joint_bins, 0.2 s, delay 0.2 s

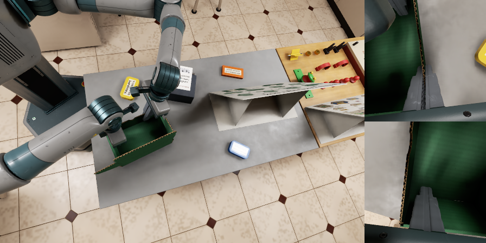R joints 96 -2 -93 84 95 -94 12, 559 109 26, 0 -12 -99, 96 -27 4, 0. L joints 84 54 -77 105 104 -87 -56, 571 252 44, -7 -32 -95, -95 30 -3, 3. Torso joints 544. Base. Camera 775 119 769, -11 30 -95, 70 70 14

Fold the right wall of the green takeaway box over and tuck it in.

128 128 128 129 128 128 128 0 128 128 128 128 128 128 128 0 128 128 128 128
